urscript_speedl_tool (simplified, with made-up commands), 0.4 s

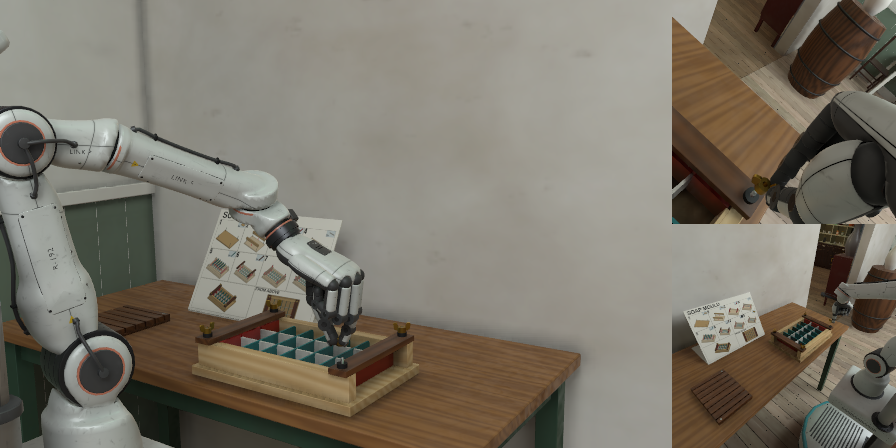R -4 410 1266, 6 100 0, 92 -5 -38, 0, tips 22 57 176, 24 76 178, 9 64 89, -14 61 80, -31 59 72. Base. Camera 558, 0 16 99, 100 2 0

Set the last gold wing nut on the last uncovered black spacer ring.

speedl(in_tool([-0.006, 0.007, 0.019, 0.01, 0.01, -0.01]), a=5)
rq_move(255)
set_thumb([0.000, -0.007, 0.002])
set_index([-0.002, 0.005, 0.001])
set_middle([0.000, 0.000, 0.000])
set_ring([0.000, 0.000, 0.000])
set_little([0.000, 0.000, 0.000])
set_base([0.000, 0.000, 0.000])
